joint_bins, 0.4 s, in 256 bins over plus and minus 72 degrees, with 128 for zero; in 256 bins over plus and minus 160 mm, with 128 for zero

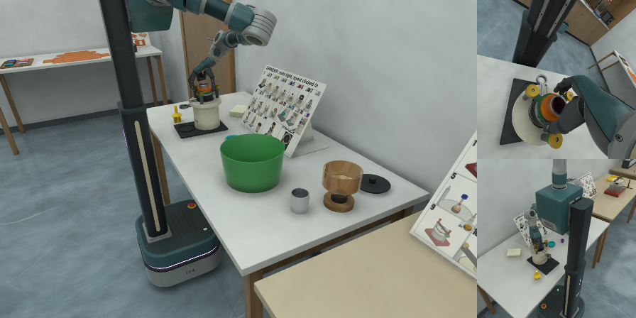R joints 64 33 -105 119 91 -61 -70, 226 11 933, 0 -1 -100, -87 49 0, 72, tips 15 3 125, 24 88 125, 6 91 126, -10 41 62, -22 40 55. Torso joints 843. Base. Camera -221 -1339 1333, 36 80 -48, 90 -43 -4

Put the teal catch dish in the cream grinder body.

128 128 128 128 128 128 128 179 128 129 128 128 127 128 128 125 128 128 128 129 127 128 129 128 128 128 128
